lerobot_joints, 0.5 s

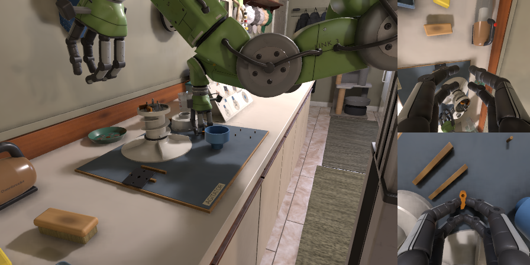R joints -2 -13 55 60 136 126 -4, 488 -179 939, 0 0 -100, -79 61 0, 4, tips 18 -10 146, 18 9 146, -18 4 146, -18 -6 146. L joints 17 -33 96 75 130 145 -70, 491 288 1233, 47 0 -88, 88 0 47, 16, tips 19 16 146, 18 -16 146, -18 -16 146, -18 16 146. Torso joints 847. Base. Camera 50 659 1299, 44 -82 -36, -89 -46 -3
{"right_j1.pos": -2.4, "right_j2.pos": -13.0, "right_j3.pos": 54.5, "right_j4.pos": 59.6, "right_j5.pos": 135.6, "right_j6.pos": 126.2, "right_j7.pos": -4.3, "right_grip.pos": 3, "right_thumb_x.pos": 18.3, "right_thumb_y.pos": -10.2, "right_thumb_z.pos": 146.2, "right_index_x.pos": 18.4, "right_index_y.pos": 9.4, "right_index_z.pos": 146.2, "right_middle_x.pos": -18.4, "right_middle_y.pos": 4.4, "right_middle_z.pos": 145.9, "right_ring_x.pos": -18.4, "right_ring_y.pos": -6.4, "right_ring_z.pos": 145.8, "left_j1.pos": 17.1, "left_j2.pos": -32.7, "left_j3.pos": 96.3, "left_j4.pos": 75.2, "left_j5.pos": 130.3, "left_j6.pos": 145.3, "left_j7.pos": -70.1, "left_grip.pos": 13, "left_thumb_x.pos": 18.9, "left_thumb_y.pos": 16.4, "left_thumb_z.pos": 146.4, "left_index_x.pos": 18.4, "left_index_y.pos": -16.0, "left_index_z.pos": 146.2, "left_middle_x.pos": -18.4, "left_middle_y.pos": -16.5, "left_middle_z.pos": 146.4, "left_ring_x.pos": -18.4, "left_ring_y.pos": 16.0, "left_ring_z.pos": 146.5, "t1.pos": 847.5, "forward.pos": 0.0, "left.pos": 0.0, "turn_left.pos": 0.0}

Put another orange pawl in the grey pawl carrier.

{"right_j1.pos": -2.5, "right_j2.pos": -13.5, "right_j3.pos": 57.0, "right_j4.pos": 59.8, "right_j5.pos": 133.3, "right_j6.pos": 129.7, "right_j7.pos": -4.2, "right_grip.pos": 0, "right_thumb_x.pos": 18.3, "right_thumb_y.pos": 2.9, "right_thumb_z.pos": 139.5, "right_index_x.pos": 18.4, "right_index_y.pos": -9.5, "right_index_z.pos": 137.2, "right_middle_x.pos": -18.4, "right_middle_y.pos": -14.1, "right_middle_z.pos": 135.1, "right_ring_x.pos": -18.4, "right_ring_y.pos": 11.0, "right_ring_z.pos": 136.1, "left_j1.pos": 17.1, "left_j2.pos": -32.7, "left_j3.pos": 96.3, "left_j4.pos": 75.3, "left_j5.pos": 130.3, "left_j6.pos": 145.3, "left_j7.pos": -70.1, "left_grip.pos": 13, "left_thumb_x.pos": 18.9, "left_thumb_y.pos": 15.8, "left_thumb_z.pos": 146.4, "left_index_x.pos": 18.4, "left_index_y.pos": -15.9, "left_index_z.pos": 146.2, "left_middle_x.pos": -18.4, "left_middle_y.pos": -16.8, "left_middle_z.pos": 146.3, "left_ring_x.pos": -18.4, "left_ring_y.pos": 16.3, "left_ring_z.pos": 146.5, "t1.pos": 847.5, "forward.pos": 0.1, "left.pos": 0.0, "turn_left.pos": 0.0}
